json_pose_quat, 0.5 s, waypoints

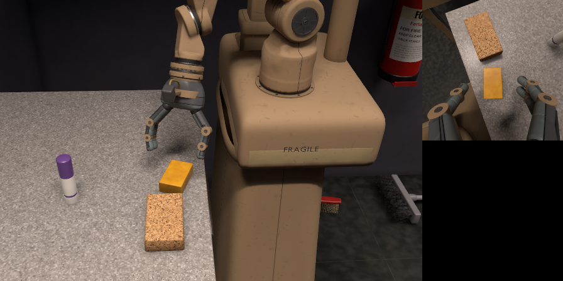R 206 -224 80, 42 -16 -89, -33 -94 1, 78, tips 0 -46 122, 10 46 123, -10 46 123. Camera 890 -222 587, -81 7 -58, 7 100 2
{"arm": {"position": [0.206, -0.224, 0.080], "rotation": [0.043, 0.959, -0.162, 0.227], "gripper": 0.078, "thumb": [0.000, -0.046, 0.122], "index": [0.010, 0.046, 0.123], "middle": [-0.010, 0.046, 0.123]}}

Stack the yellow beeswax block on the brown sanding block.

{"arm": {"position": [0.208, -0.225, 0.046], "rotation": [0.040, 0.958, -0.167, 0.229], "gripper": 0.065, "thumb": [0.000, -0.040, 0.122], "index": [0.010, 0.039, 0.123], "middle": [-0.010, 0.038, 0.123]}}
